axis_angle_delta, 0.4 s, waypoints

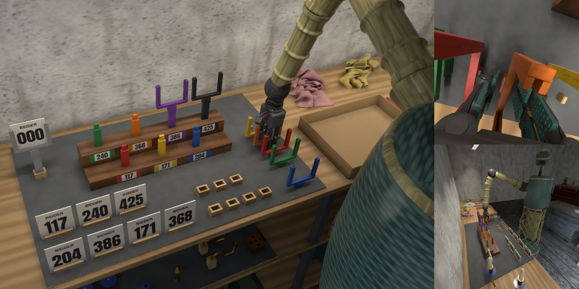R 581 -594 45, 0 -1 -100, 85 -52 0, 36. Base. Camera 152 632 1121, 35 -67 -66, -85 -52 8

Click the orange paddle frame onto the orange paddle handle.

position: 0.1 0.1 -0.6; rotation: -0.21 -0.98 0.05 0.4
base: 0.0 0.0 0.0
